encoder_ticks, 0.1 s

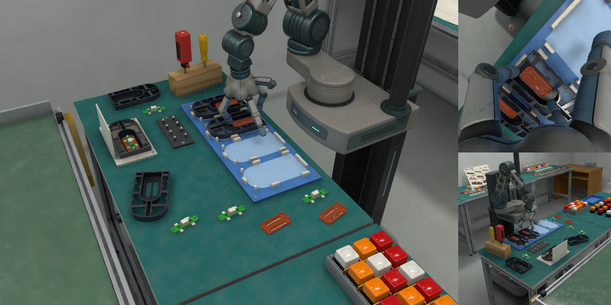R joints 94 -107 16 133 4 40 12, 293 -127 854, -13 -8 -99, 99 -3 -13, 85, tips 0 -52 157, 124 0 139, 0 52 158, -124 0 138. Torso joints 581. Base. Camera 913 941 1675, -37 -69 -62, -88 47 -1
3120,829,2225,3556,2090,2509,2190,85,0,-52,157,124,0,139,0,52,158,-124,0,138,581,0,0,2048

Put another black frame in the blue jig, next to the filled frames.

3124,841,2185,3551,2090,2537,2174,108,0,-64,157,124,0,139,0,63,158,-124,0,139,581,0,0,2048
